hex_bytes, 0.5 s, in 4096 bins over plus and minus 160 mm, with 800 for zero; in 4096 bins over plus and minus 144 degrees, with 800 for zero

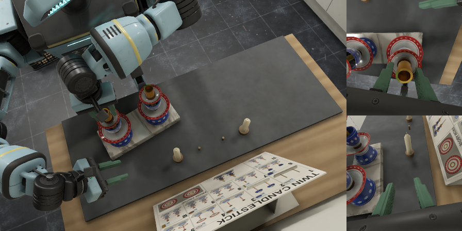R -224 785 205, 65 65 40, 53 0 -85, 39. L -260 705 354, 1 100 0, -95 1 -30, 41. Base. Camera 916, -7 90 44, 100 8 0

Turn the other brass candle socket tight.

800800800800800800A618027FF8077FE7FE5CDFD8800800800
